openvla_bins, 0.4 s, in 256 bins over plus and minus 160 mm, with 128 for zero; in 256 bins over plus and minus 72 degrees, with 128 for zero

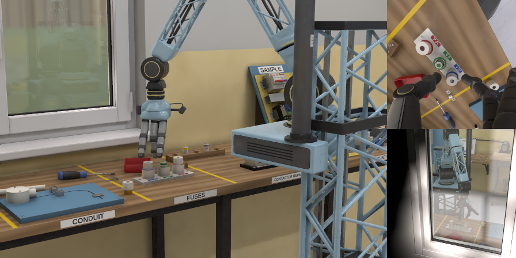R -125 69 2002, 1 98 19, -11 19 -98, 46, tips 0 -36 176, 30 125 157, 0 34 178, -30 122 159. Camera 547, 0 -98 -18

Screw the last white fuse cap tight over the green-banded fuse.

92 141 64 127 87 121 80 128 128 128 128 128 128 128 128 128 128 128 128
